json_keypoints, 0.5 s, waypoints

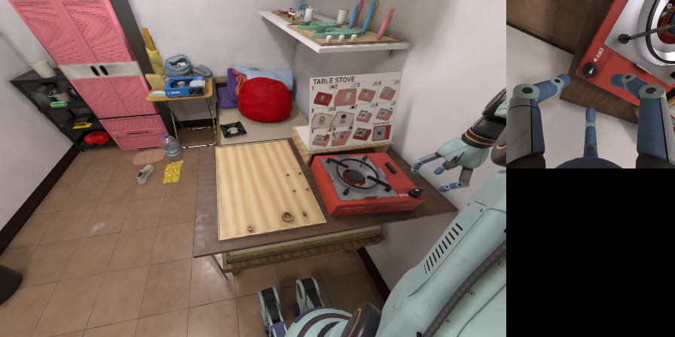R 276 -454 181, 0 -6 -100, 99 -14 1, 69, tips 0 -43 147, 37 21 147, -37 21 146. Base. Camera 58 193 610, 65 -14 -74, -21 -98 0
{"arm": {"points": [276.3, -447.1, 300.9, 231.9, -447.8, 180.9, 320.2, -460.2, 181.4], "thumb": [0.0, -43.0, 146.7], "index": [36.8, 21.2, 146.5], "middle": [-36.7, 21.2, 146.5]}, "base": [0.0, 0.0, 0.000]}

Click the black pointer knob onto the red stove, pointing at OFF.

{"arm": {"points": [269.4, -436.6, 343.4, 231.2, -447.6, 221.7, 319.8, -459.8, 228.0], "thumb": [0.0, -43.1, 146.7], "index": [36.8, 22.0, 146.0], "middle": [-37.0, 21.2, 146.4]}, "base": [-0.2, 0.0, 0.000]}
